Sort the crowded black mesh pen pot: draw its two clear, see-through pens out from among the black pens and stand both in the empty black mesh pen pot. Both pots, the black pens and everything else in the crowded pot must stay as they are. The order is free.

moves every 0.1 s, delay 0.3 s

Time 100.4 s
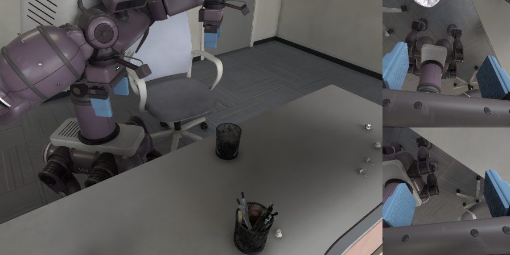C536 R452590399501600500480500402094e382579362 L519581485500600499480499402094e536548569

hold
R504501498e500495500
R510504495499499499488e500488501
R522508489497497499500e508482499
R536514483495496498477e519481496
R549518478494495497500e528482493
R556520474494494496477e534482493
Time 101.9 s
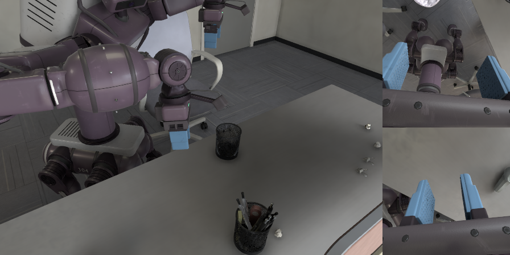C536 R501607377512598482497482402038e413559359 L519581485500600499480499402094e536548570

R544521479494495497500e539492509
R534521483495496497500e532498508
R524518488e522501505
R515512493499499498500
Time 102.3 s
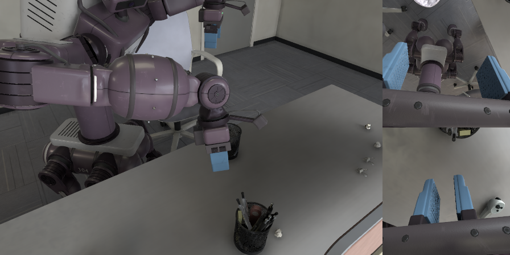C536 R522616367517595475503474404023e431553363 L519581485500600499480499402094e536548569

R506505497
R502502499
hold
hold
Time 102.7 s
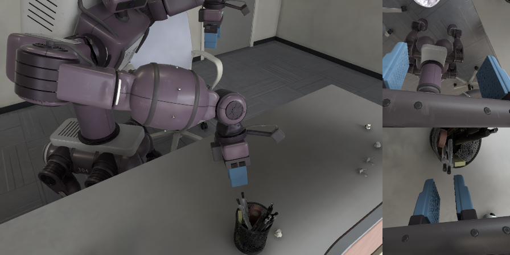C536 R529621364520594473505471404023e437553364 L519581485500600499480499402094e536548570

hold
R502502499
R505504499
R509509498
R512513498
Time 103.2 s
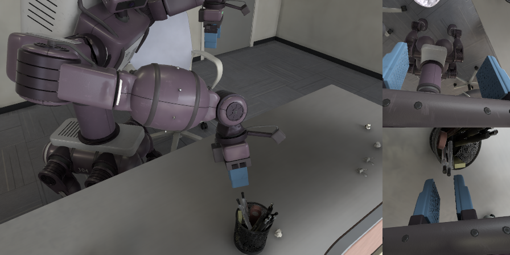C536 R529622364520594473505471404023e438553364 L519581485500600499480499402094e536548570

R511516496500499499500
R510516496
R506515495
R505514496
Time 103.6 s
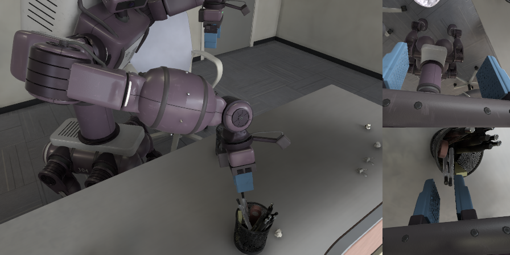C536 R533626363520594473505471404023e441553365 L519581485500600499480499402094e536548569

R502511497
R501507498
hold
R500501500
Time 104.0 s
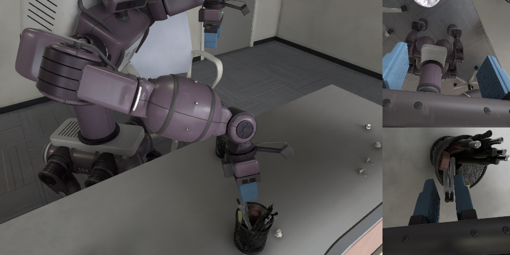C536 R535632361521594473505471404023e446554367 L519581485500600499480499402094e536548570

hold
R500500500500500500477
hold
hold
hold
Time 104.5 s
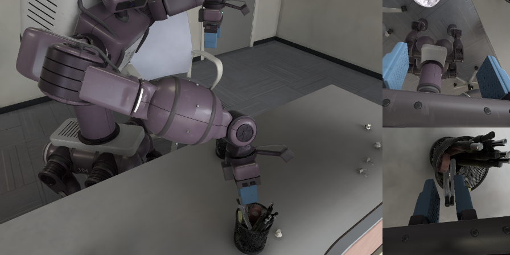C536 R536633361521594473505471404023e447555367 L519581485500600499480499402094e536548570

hold
hold
hold
hold
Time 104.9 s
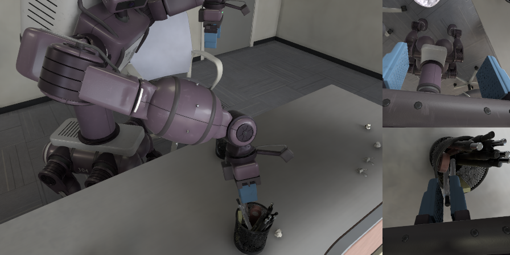C536 R536633361521594473505471404010e446555367 L519581485500600499480499402094e536548570

R500498501
R499494502
R498486504
R496477507
R493467510
R491459512
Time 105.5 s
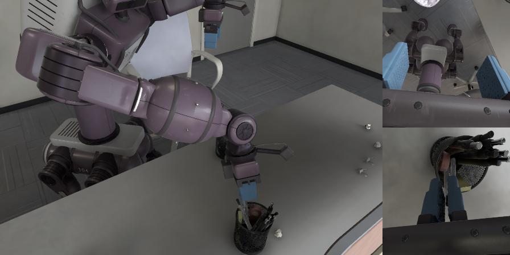C536 R535630362521594473505471404009e445554367 L519581485500600499480499402094e536548569

R490454514
R490453515
R491455516
R492458519e491497498
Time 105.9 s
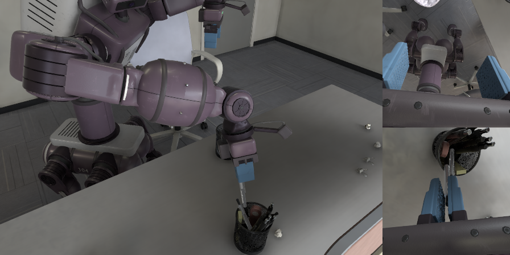C536 R532617366522594473505471404009e440552366 L519581485500600499480499402094e536548570

R494468528500500500500e496497499
R496479537501500499500e501496500
R499491549502499498500e508494504
R500499557502499497500e514493506
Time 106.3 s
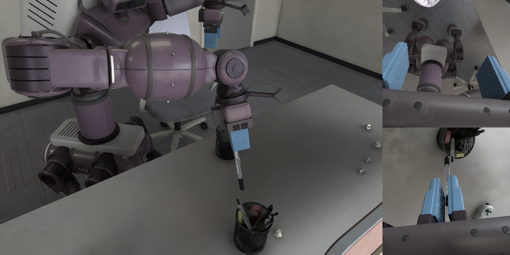C536 R528600373522594473505471404009e435550365 L519581485500600499480499402094e536548569

R501505562502499497500
R502507563503499497500
R501506564503498497500
R500506564503498497500
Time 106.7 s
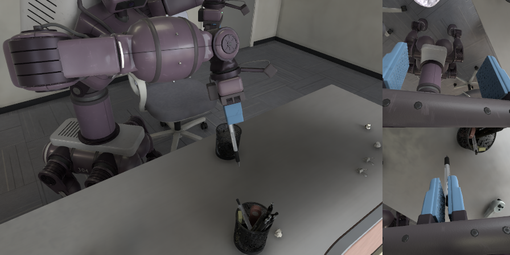C536 R528597396525593475505473404009e439547367 L519581485500600499480499402094e536548569

R501506563503499497500e531489519
R502508560503499497500e531492521
R502509553503499497500e529493520
R501508544502499498500e525494518
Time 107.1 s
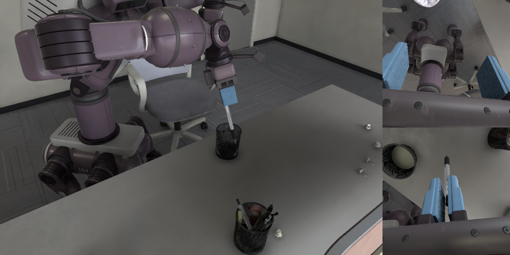C536 R528599421530593479506476403009e450542374 L519581485500600499480499402094e536548569

R499506531
R500507519501499499500
R502505508
hold
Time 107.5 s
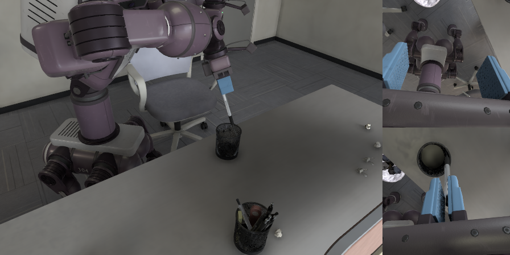C536 R528602440532593482506479403009e461539381 L519581485500600499480499402094e536548569

hold
hold
hold
hold
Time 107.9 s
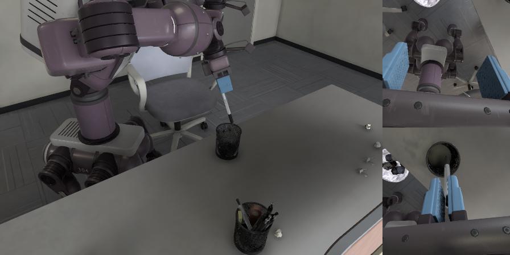C536 R528603442533593483507479402009e462539382 L519581485500600499480499402094e536548570

R499504500
R499509500
R500521500
R500529500
